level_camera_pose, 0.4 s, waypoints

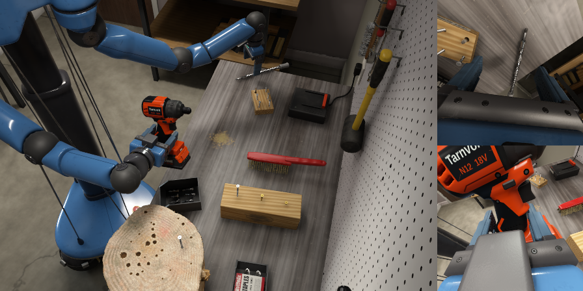R -177 886 702, 31 33 89, 93 8 -35, 60. L 122 1105 1245, -1 100 8, -34 -8 94, 94. Base. Camera 1214, -1 80 60, 100 2 0
R456721425531533589593508465060 L530776561499600508466492594094 B500500500

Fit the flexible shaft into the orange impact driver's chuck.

R456721426532533589593507464050 L531777562499600507466493594094 B508474515
